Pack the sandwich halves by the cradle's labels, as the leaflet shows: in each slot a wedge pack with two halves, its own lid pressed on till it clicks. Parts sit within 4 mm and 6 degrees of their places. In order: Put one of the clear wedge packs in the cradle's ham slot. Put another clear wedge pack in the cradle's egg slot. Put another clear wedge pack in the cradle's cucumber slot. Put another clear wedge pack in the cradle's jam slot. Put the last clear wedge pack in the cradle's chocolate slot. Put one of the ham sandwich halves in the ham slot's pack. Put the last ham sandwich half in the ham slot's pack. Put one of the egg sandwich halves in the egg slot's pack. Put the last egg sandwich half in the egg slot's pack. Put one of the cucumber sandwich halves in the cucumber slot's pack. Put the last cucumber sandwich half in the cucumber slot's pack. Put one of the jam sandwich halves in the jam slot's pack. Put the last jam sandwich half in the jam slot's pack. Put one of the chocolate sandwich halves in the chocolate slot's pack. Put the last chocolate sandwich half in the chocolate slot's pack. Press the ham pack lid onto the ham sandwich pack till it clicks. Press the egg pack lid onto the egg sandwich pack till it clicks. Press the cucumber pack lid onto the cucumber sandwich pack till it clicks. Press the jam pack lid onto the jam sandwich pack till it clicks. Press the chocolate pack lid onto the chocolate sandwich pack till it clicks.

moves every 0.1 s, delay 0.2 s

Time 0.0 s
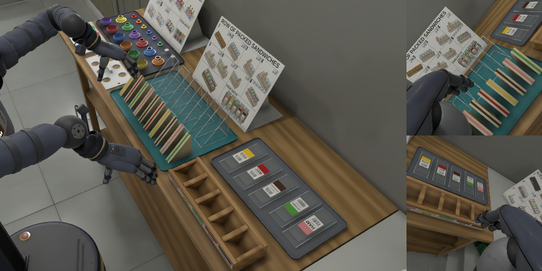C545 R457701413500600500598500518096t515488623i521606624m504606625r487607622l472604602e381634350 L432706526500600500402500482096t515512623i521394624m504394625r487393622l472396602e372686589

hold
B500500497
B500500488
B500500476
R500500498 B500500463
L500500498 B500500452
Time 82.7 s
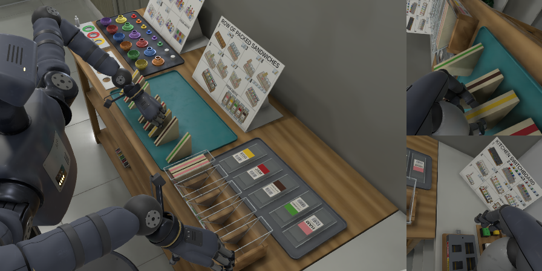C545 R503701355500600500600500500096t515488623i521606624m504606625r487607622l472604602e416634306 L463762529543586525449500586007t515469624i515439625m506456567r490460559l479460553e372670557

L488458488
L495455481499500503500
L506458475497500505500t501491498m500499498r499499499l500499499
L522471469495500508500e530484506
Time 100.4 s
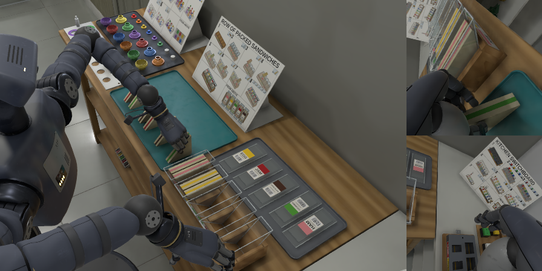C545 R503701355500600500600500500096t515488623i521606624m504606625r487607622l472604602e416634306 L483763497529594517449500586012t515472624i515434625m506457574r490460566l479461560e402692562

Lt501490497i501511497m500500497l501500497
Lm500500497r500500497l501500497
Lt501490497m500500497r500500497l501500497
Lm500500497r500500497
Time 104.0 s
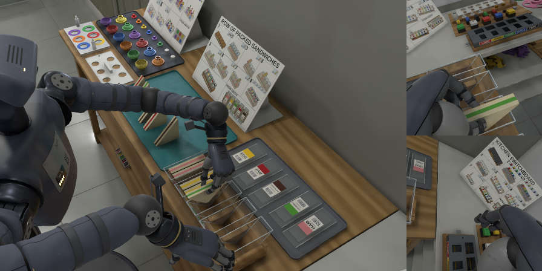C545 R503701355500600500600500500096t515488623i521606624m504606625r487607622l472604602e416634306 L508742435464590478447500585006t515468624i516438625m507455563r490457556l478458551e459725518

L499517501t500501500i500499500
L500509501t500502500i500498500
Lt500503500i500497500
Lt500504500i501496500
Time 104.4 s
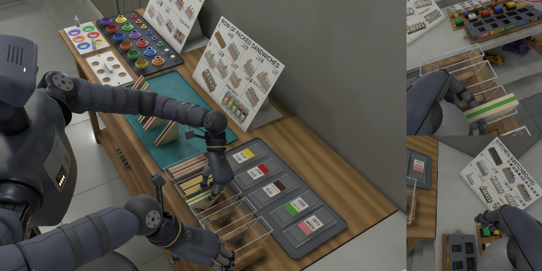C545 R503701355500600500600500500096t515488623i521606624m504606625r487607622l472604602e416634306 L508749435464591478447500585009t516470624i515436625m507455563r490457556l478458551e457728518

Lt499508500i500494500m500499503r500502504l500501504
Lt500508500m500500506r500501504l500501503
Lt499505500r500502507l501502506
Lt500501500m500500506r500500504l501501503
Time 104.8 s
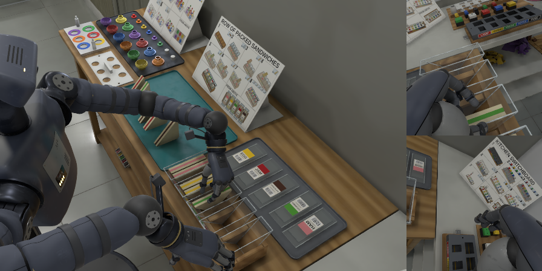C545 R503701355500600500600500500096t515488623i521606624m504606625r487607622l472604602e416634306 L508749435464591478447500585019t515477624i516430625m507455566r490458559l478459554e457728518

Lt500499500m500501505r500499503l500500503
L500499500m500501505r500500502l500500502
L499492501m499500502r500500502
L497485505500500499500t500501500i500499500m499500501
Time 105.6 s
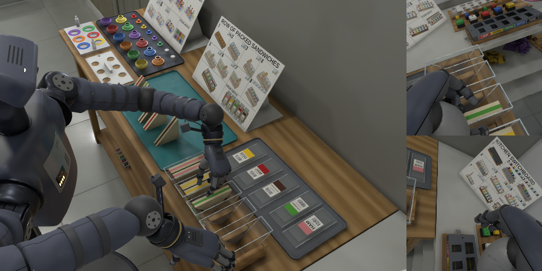C545 R503701355500600500600500500096t515488623i521606624m504606625r487607622l472604602e416634306 L503743443469593480447500585021t515478624i516428626m506456574r490459565l479461559e453726525

L473501548505501492500
L473501547505501492500
L473501547505500492500
L472501547506500492500
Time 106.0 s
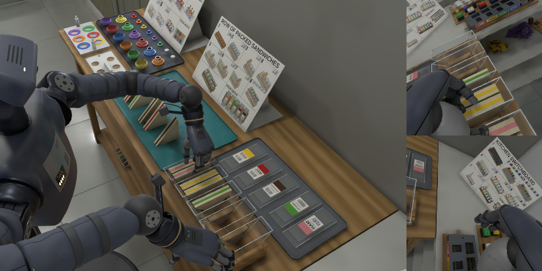C545 R503701355500600500600500500096t515488623i521606624m504606625r487607622l472604602e416634306 L492743464481597487448501585021t515478624i516428626m506456574r490460566l479461559e436721544

L472501548506501492500
L473502548505501492500
L473502547505500492500
L473501547505500492500
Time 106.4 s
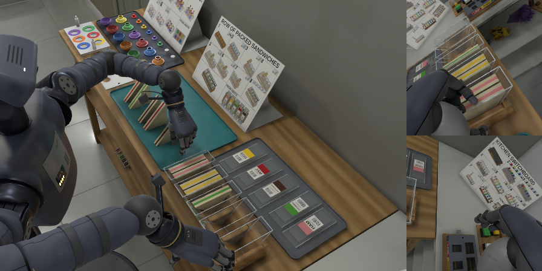C545 R503701355500600500600500500096t515488623i521606624m504606625r487607622l472604602e416634306 L481744485494600495448501586021t515478624i516428626m506456574r490460566l479461559e413705558

L472501547505501492500e451408501
L473501547506500492500
L474500549506499492500
L473502549506500492500
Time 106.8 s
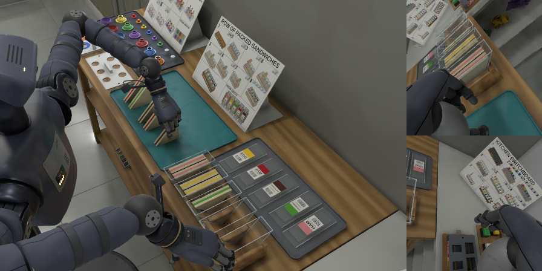C545 R503701355500600500600500500096t515488623i521606624m504606625r487607622l472604602e416633306 L470744505506600503449501586021t515478624i516428626m506456574r490460566l479461559e391669560

L473502549505500491500
L472502548505501491500
L472502548506501492500
L472502547506501493500
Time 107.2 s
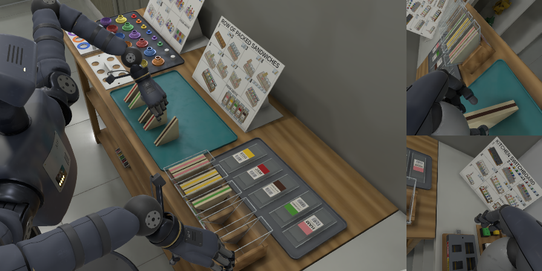C545 R503701355500600500600500500096t515488623i521606624m504606625r487607622l472604602e416634306 L459745526519598510448501586021t515478624i516428626m506456574r490460566l479461559e372659553

L473502548506500492500
L473503548506500492500
L473503548506501492500e470514486
L473503547505501492500e476515488
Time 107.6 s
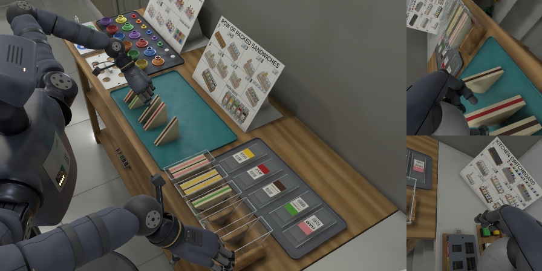C545 R503701355500600500600500500096t515488623i521606624m504606625r487607622l472604602e416634306 L448745547531593518448501586021t515478624i516428626m506456574r490460566l479461559e354664547

L475506545505500493500e481518491
L479510541505500494500
L488514527503500496500
L497515513502500498500
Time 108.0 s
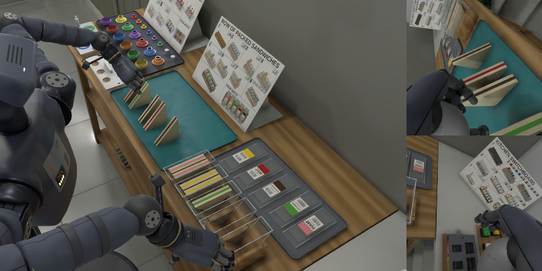C545 R503701355500600500600500500096t515488623i521606624m504606625r487607622l472604602e416634306 L438748567542587524449501586021t515478624i516428626m506456574r490460566l479461559e346672543

L501510504
hold
L500500499
hold
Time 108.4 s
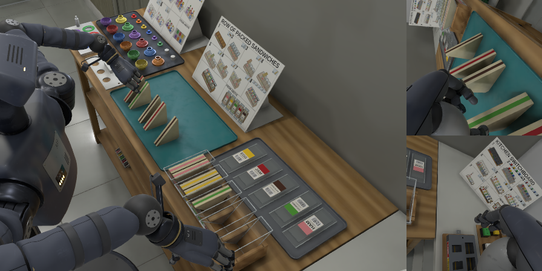C545 R503701355500600500600500500096t515488623i521606624m504606625r487607622l472604602e416633306 L437752570544586526449500586021t515478624i516428626m506456574r490460566l479461559e346676544

L500501500
L501505501
L502511501
L503517502499500501500
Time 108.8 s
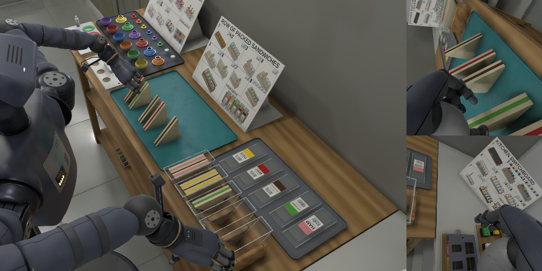C545 R503701355500600500600500500096t515488623i521606624m504606625r487607622l472604602e416633306 L437753570544586526449500586021t515478624i516428626m506456574r490460566l479461559e346676544

L504521502t500496500i499504500e505519506
L504519502i499505500
L503514501t500496500i500505500
Lt500496500i500506500
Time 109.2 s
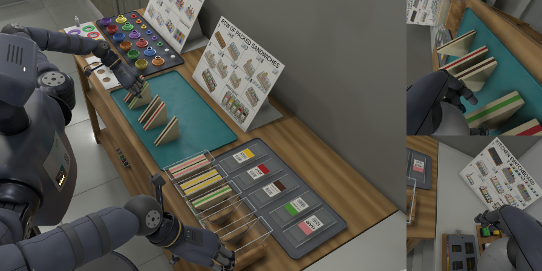C545 R503701355500600500600500500096t515488623i521606624m504606625r487607622l472604602e416633306 L439761571543587525449500586017t515476624i515431626m506456574r490460566l479461559e348682546

L500502500
Lt500497501
Lt500497500
Li501506498m500500499
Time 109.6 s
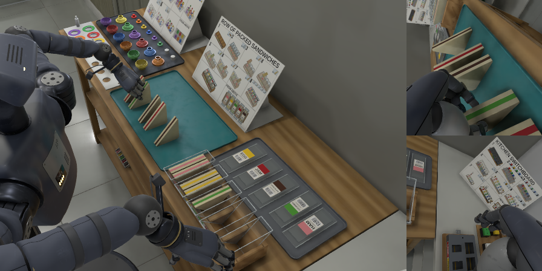C545 R503701355500600500600500500096t515488623i521606624m504606625r487607622l472604602e416633306 L439763571543587525449500586011t515472625i515435626m506456574r490460566l479461559e349683547

Lt500494498i501510497m500500497r500500498l500500498
Lt501490497i502513496r500500497
Lt501489497i502511497m500500497l501500497
Lt501488497m500500497r500500497
Lt501489497m500500497r500500497l501499498
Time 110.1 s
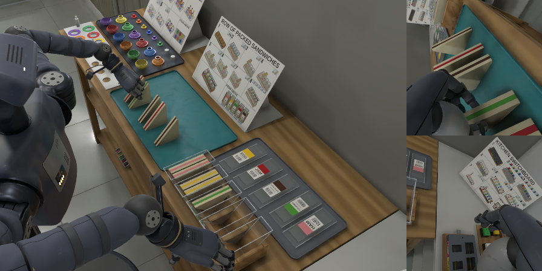C545 R503701355500600500600500500096t515488623i521606624m504606625r487607622l472604602e416633306 L439763571543587525449500586009t515471624i515439625m506456572r490460563l479461557e349683547

Lm500500497l500500498
Lm500500497r500500497l500500498
L499495498
L496488497m500500497r500499497l500499498
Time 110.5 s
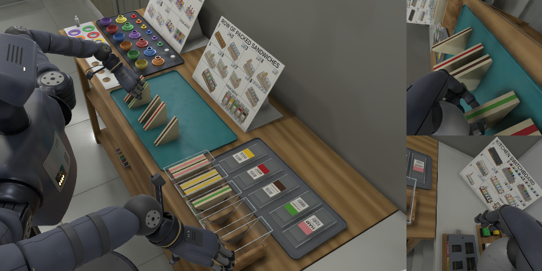C545 R503701355500600500600500500096t515488623i521606624m504606625r487607622l472604602e416633306 L439763571543587525449500586007t515470624i516439625m506456567r490460560l479460554e349683547

L493476492
L491463485500500501500m500500497l500499498
L495457475499500502500e486471484
L502459466497500504500m500499498r500499499l500499499
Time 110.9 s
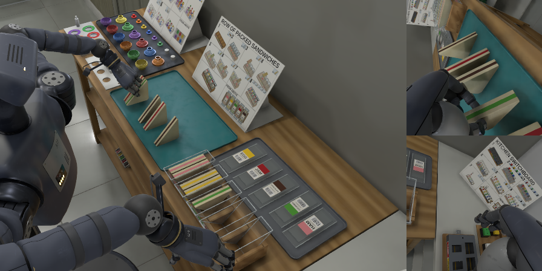C545 R503701355500600500600500500096t515488623i521606624m504606625r487607622l472604602e416633306 L436753568542587525449500586007t516469624i516439625m506456564r490459557l478459552e344678543

L512468459496500505500
L520478455496500506500
L526487453496500506500r500499499e520475508
L528493452496500506500
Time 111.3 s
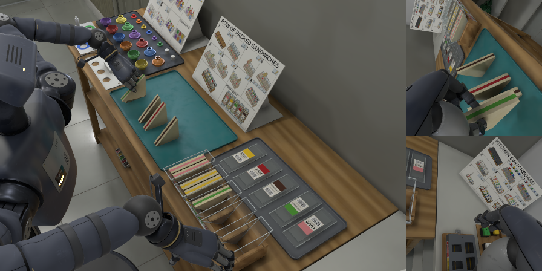C545 R503701355500600500600500500096t515488623i521606624m504606625r487607622l472604602e416633306 L440739551536591521449500586007t516469624i516439625m506455562r490458557l478458551e344666540

L529495452495500506500
L530495452495500506500
L530496452495500507500
L530496452495500507500e549488518
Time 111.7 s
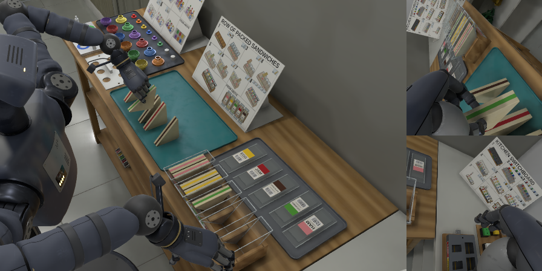C545 R503701355500600500600500500096t515488623i521606624m504606625r487607622l472604602e416634306 L452736530526595516449500586007t516469624i516439625m506455562r490458556l478458551e358657546

L530496452496500506500e551493517
L530496452496500506500e553499516
L528495453495500506500e552508515
L527496455495500506500e548532519
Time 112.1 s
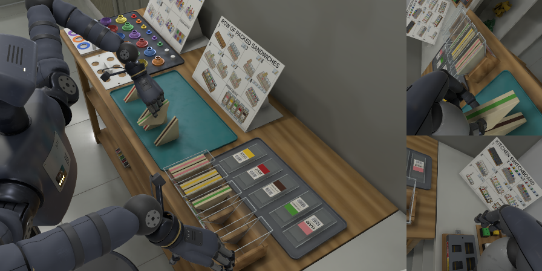C545 R503701355500600500600500500096t515488623i521606624m504606625r487607622l472604602e416633306 L464735509516598510449499586007t516469624i516439625m506455562r490458556l478458551e381653554

L524496460496501505500e542562522
L519496472497500503500e532578517
L514497482498499502500e525589509
L512498484498499502500e528589497
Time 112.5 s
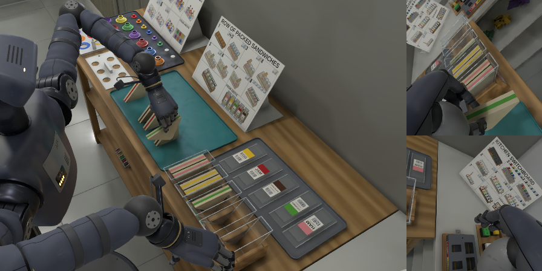C545 R503701355500600500600500500096t515488623i521606624m504606625r487607622l472604602e416633306 L474734492508600505450500587007t516469624i516439625m506455562r490458556l478458551e399676562

L512497482498499502500e531569490
L512498480499500502500
L517498471498500504500
L525496459496500506500
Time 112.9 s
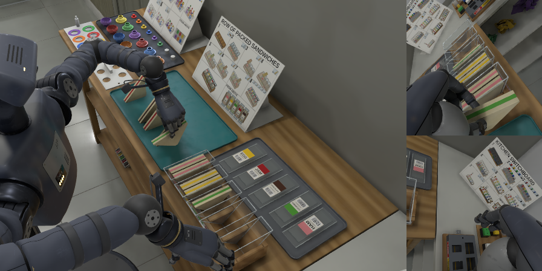C545 R503701355500600500600500500096t515488623i521606624m504606625r487607622l472604602e416633306 L479733485505600502449501586007t516469624i516439625m506455562r490458556l478458551e411706558

L529495452496500506500
L530496451496500506500
L529496451496500506500t502491498
L529495452496500506500
